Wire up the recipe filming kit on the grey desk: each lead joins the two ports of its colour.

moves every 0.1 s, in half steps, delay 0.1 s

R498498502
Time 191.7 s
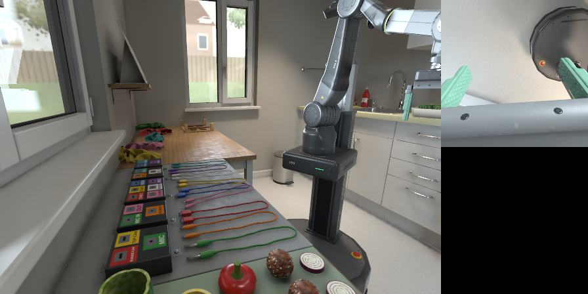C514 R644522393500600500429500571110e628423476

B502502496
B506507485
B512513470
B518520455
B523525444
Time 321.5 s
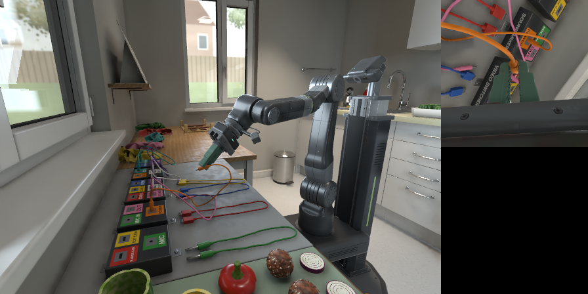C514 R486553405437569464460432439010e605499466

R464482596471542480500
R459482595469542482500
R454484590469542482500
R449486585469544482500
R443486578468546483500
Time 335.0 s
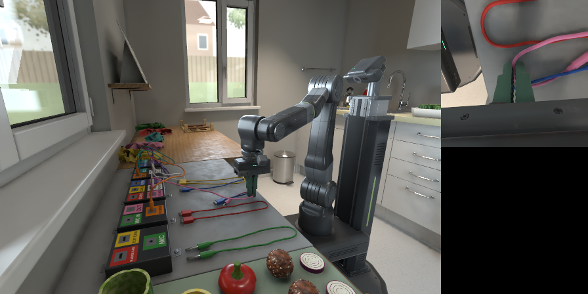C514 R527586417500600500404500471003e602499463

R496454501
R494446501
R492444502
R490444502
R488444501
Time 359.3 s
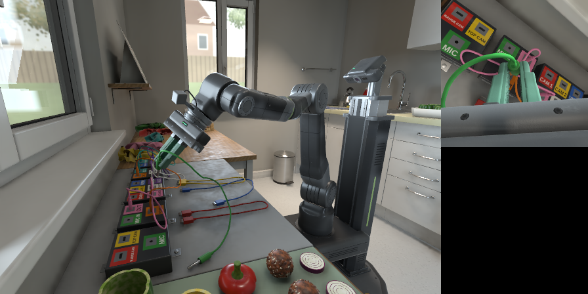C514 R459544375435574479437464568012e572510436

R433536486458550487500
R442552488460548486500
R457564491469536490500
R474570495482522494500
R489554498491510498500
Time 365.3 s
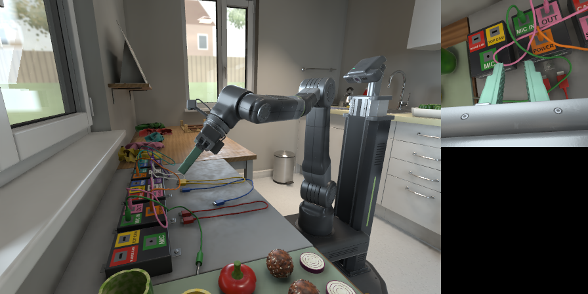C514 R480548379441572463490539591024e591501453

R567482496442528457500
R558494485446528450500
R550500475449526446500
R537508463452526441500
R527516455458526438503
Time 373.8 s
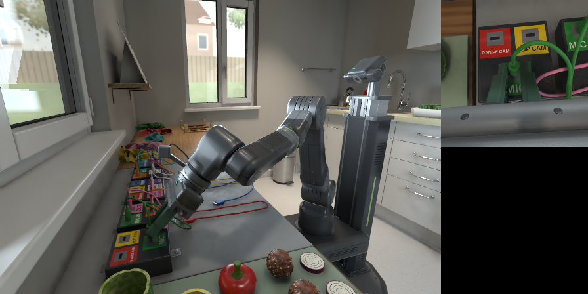C514 R464572350434573480471500596013e570517422

R502524500
R500528500
R500522502
R502518502
R502518502
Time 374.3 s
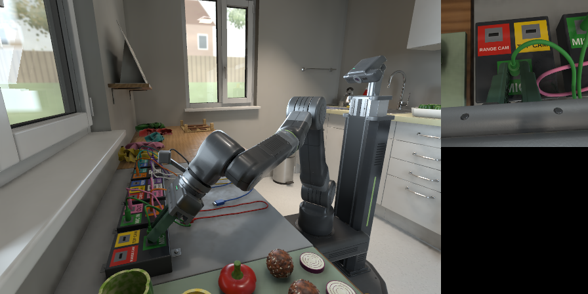C514 R464575350435573480471500596013e569517422

R502520502
hold
R502522500
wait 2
R500510502501500496500
R500500502500500498511
R502498502500500500500
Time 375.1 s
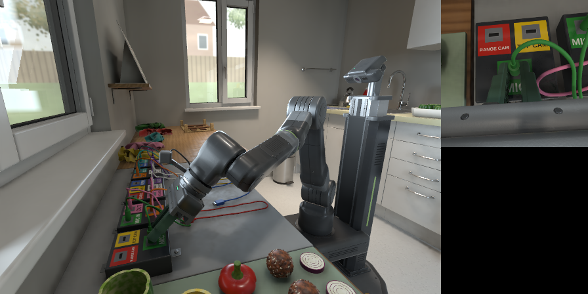C514 R464575350434573480471500596013e569517422

hold
hold
hold
hold
hold
R510490506
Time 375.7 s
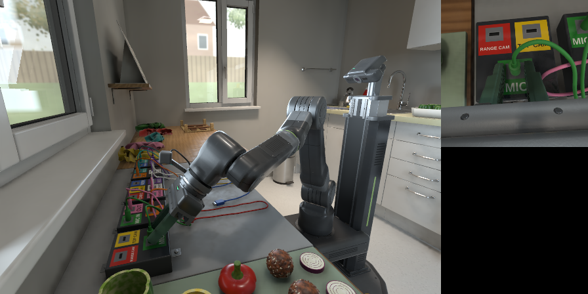C514 R464575350434573480471500596024e570517422

R524482507
R549466510
R572454513
R595440514502498500500
R605436512507492503500
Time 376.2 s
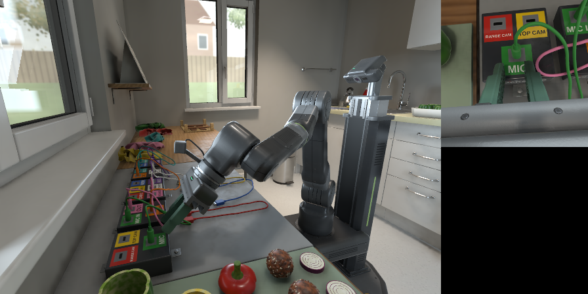C514 R476567352434573480471499596024e580510430

R590440517522476507500
R563446525537458512500
R539452530548448514500
R526456535550446516500
R518464537552444515500
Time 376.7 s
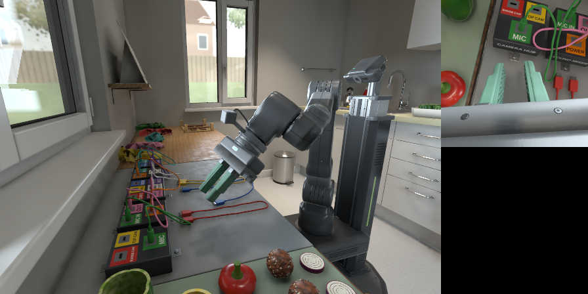C514 R495552358433572480444469576024e592504442

R514470536553442517503
R508480537553442519500
R504486538555442519500
R500494539555442519500
R498502537555444519500
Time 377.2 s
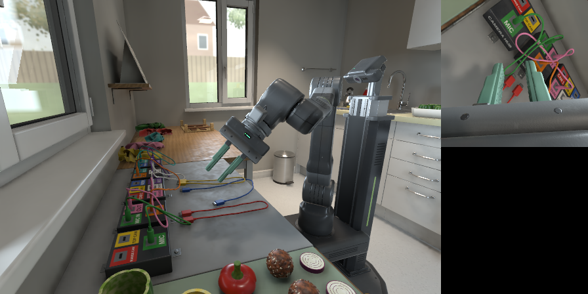C514 R497546367432570479427433514027e596501450

R496508538555444519500
R493514534555442519503
R489518535555444519500
R489520533555444519500
R486522532557444518500
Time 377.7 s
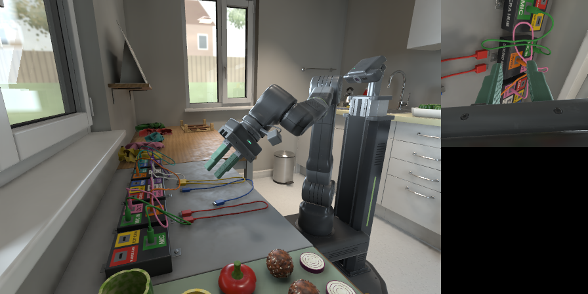C514 R495550377431569479451434443030e598500456

R486522530557444518503
R483524526555444519500
R480528523555444519500
R474536520555446519500
R468542515553450519500
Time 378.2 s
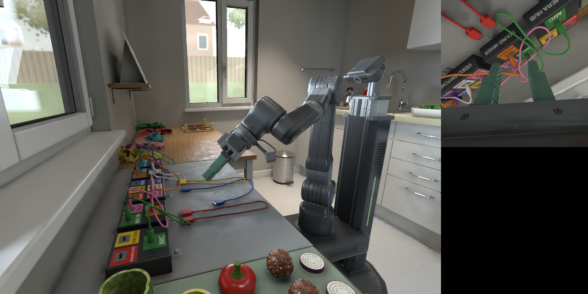C514 R490557384430568478503472404033e597500456

R463550508540462514500
R461552500526474509500
R469544499513486505500
R479530498
R489512498
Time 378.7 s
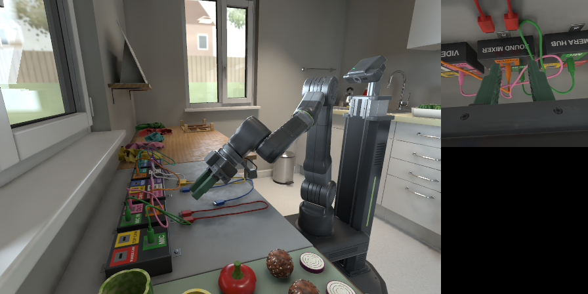C514 R481569385429567478529500404033e591502451

hold
hold
hold
hold
R504506501
R507516503500500500497
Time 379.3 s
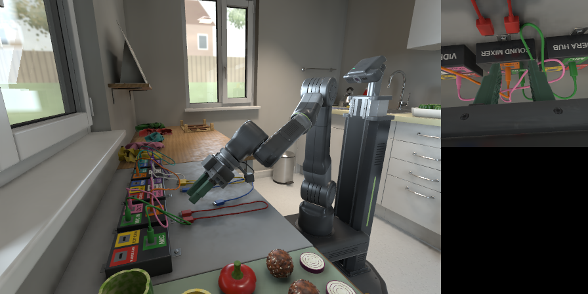C514 R480571384429567478530500404033e590502450

R509532504
R511544504
R511552502
R507552503
R503538503
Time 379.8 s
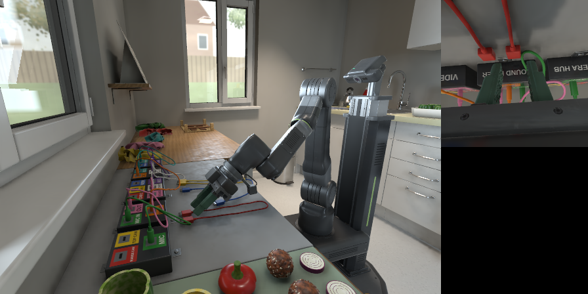C514 R482583385429567478529500404030e588503448

R502522502
R502510502
hold
hold
hold
R498498498
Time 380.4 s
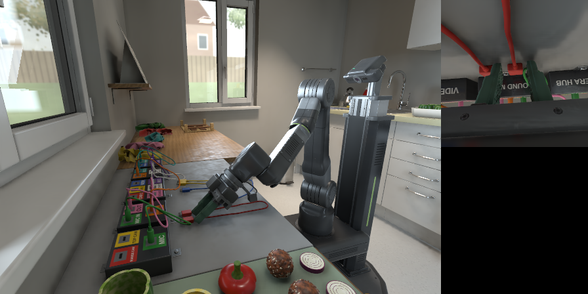C514 R483586385429567478530500404030e587503447

R493498497
R491498498
R489498498
R489498498
R489500498
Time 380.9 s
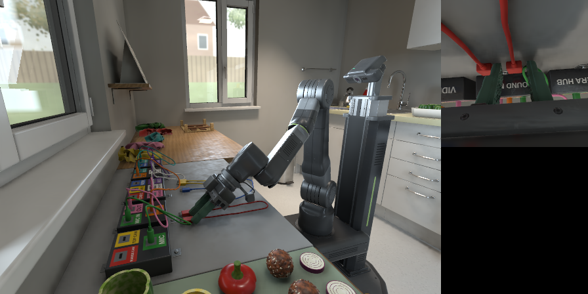C514 R480586384429567478530500404030e585504446

R489498498
R489498498
R491500498
R496502499
R498502500
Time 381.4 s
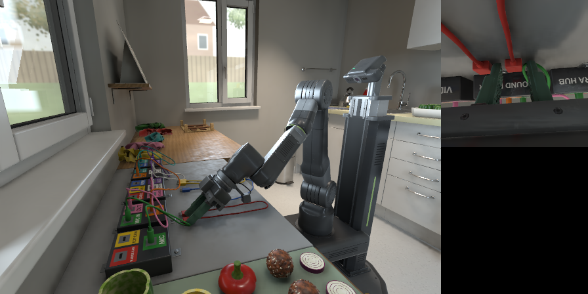C514 R478587383429567478530500404030e583504445

R500502502
hold
hold
hold
R500500502500500500470
hold
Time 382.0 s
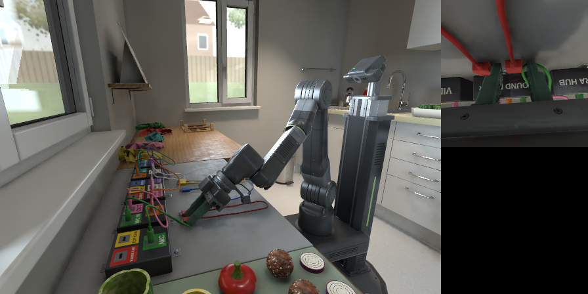C514 R477587383429567478530500404030e583505444

hold
hold
hold
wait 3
R504488501
R511474504
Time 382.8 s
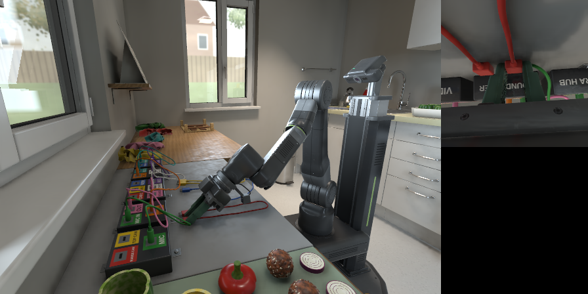C514 R477587383429567478530500404019e583505445

R526450507495504497500
R539434508487512495500
R546424506474526491500
R546426504460540486500
R540432495451548482500
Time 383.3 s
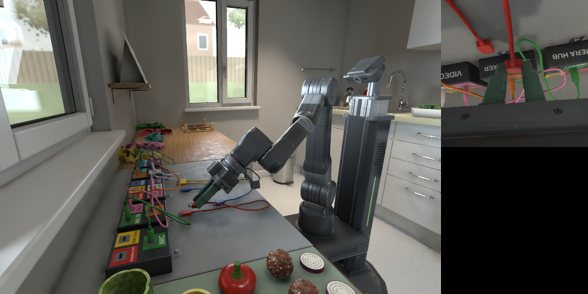C514 R485574385429567478520489403019e592501452

R532438487449552481500
R525446474447552481500
R523452464447554481500
R519458457447554481500
R518462449447554481500
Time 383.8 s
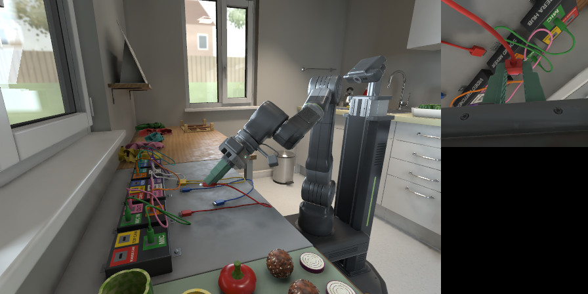C514 R494556378431569479465442426019e597500455

R510466445449554482500
R500470443449554482500
R487476441447554483500
R475478442447554483500
R459482445451552482500
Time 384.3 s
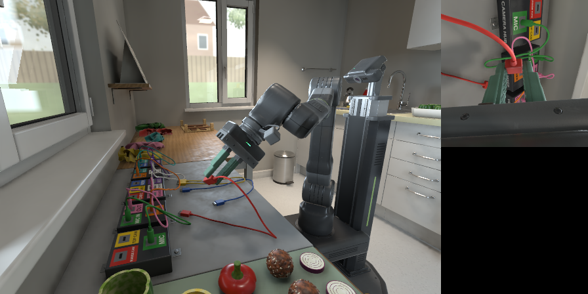C514 R494548363433571479430430487019e592503443

R446486450451552484500
R435490455454552486500
R427494459454550486500
R422500464454548486500
R421506468456548485500
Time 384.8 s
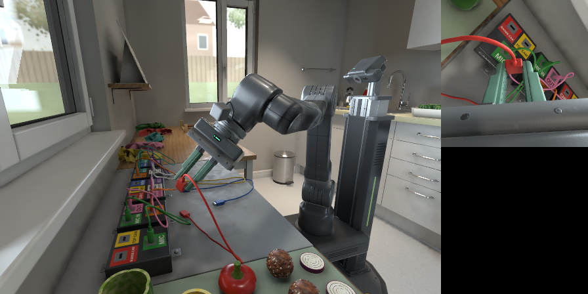C514 R478546349434573480429450550019e577512426

R422514470456550485500
R426526471456550487500
R433542476458550487500
R442556480461546488500
R456568487470534492500
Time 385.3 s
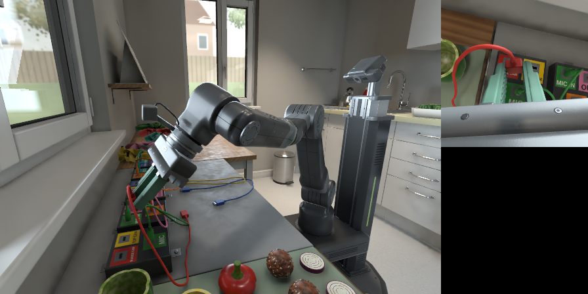C514 R458554341436574481459488590019e562527412

R474570491481520496500
R489554496491508498500
R496534501
R501514504
hold
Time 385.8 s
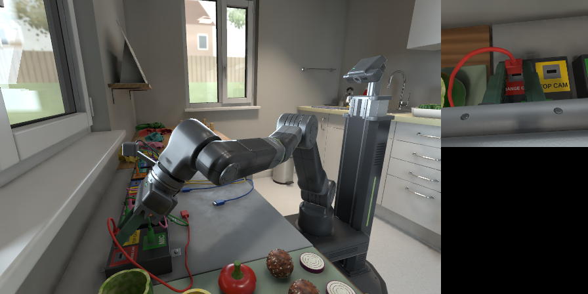C514 R452569339436574481471500596019e559529411

hold
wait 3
R500500502
R502504502
R502508502
R502508502
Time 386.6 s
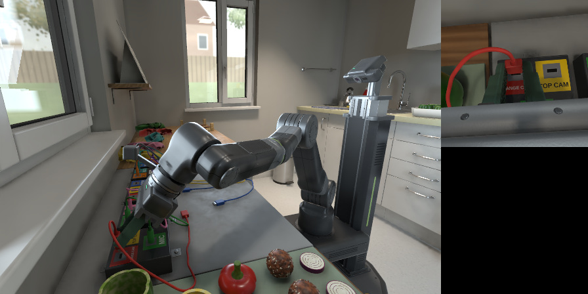C514 R452570339436574481471500596019e559529411

R502508502
R500508502
R500506502
R500508502
R503508503
